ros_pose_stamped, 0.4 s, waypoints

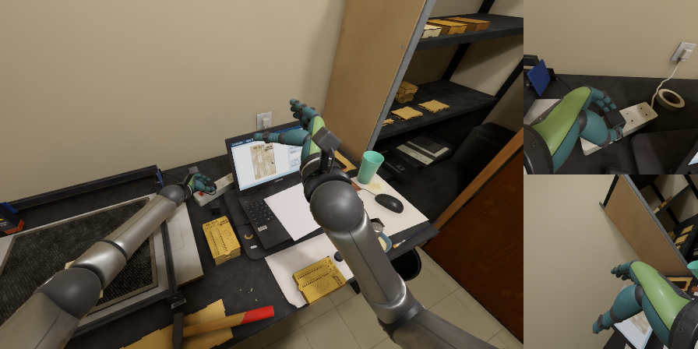R 527 -106 470, 79 60 -9, 61 -76 24, 96, tips 15 -12 123, 21 106 124, 4 106 125, -13 107 122, -28 104 102. L 774 110 59, 31 -63 -71, -91 -42 -2, 34, tips 18 -22 124, 25 -73 126, 7 -70 126, -10 -42 56, -22 -42 51. Camera 129 -12 697, 72 -11 -68, -15 -99 0
right_pose: {position: {x: 0.5274, y: -0.1057, z: 0.4702}, orientation: {x: -0.666, y: -0.318, z: -0.660, w: 0.138}}
right_gripper: {position: 0.0960}
right_thumb: {thumb_x: 0.0149, thumb_y: -0.0120, thumb_z: 0.1231}
right_index: {index_x: 0.0211, index_y: 0.1056, index_z: 0.1242}
right_middle: {middle_x: 0.0039, middle_y: 0.1063, middle_z: 0.1253}
right_ring: {ring_x: -0.0126, ring_y: 0.1067, ring_z: 0.1216}
right_little: {little_x: -0.0281, little_y: 0.1044, little_z: 0.1022}
left_pose: {position: {x: 0.7737, y: 0.1102, z: 0.0591}, orientation: {x: 0.778, y: -0.500, z: 0.328, w: 0.195}}
left_gripper: {position: 0.0343}
left_thumb: {thumb_x: 0.0180, thumb_y: -0.0220, thumb_z: 0.1243}
left_index: {index_x: 0.0248, index_y: -0.0726, index_z: 0.1255}
left_middle: {middle_x: 0.0071, middle_y: -0.0700, middle_z: 0.1256}
left_ring: {ring_x: -0.0098, ring_y: -0.0420, ring_z: 0.0561}
left_little: {little_x: -0.0219, little_y: -0.0418, little_z: 0.0506}

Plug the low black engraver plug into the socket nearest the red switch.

right_pose: {position: {x: 0.5295, y: -0.1057, z: 0.4692}, orientation: {x: -0.667, y: -0.318, z: -0.660, w: 0.138}}
left_pose: {position: {x: 0.7697, y: 0.1088, z: 0.0432}, orientation: {x: 0.785, y: -0.499, z: 0.311, w: 0.195}}
left_gripper: {position: 0.0201}
left_thumb: {thumb_x: 0.0193, thumb_y: -0.0613, thumb_z: 0.1091}
left_index: {index_x: 0.0213, index_y: -0.0517, index_z: 0.1193}
left_middle: {middle_x: 0.0056, middle_y: -0.0494, middle_z: 0.1174}
left_ring: {ring_x: -0.0100, ring_y: -0.0418, ring_z: 0.0564}
left_little: {little_x: -0.0214, little_y: -0.0414, little_z: 0.0508}
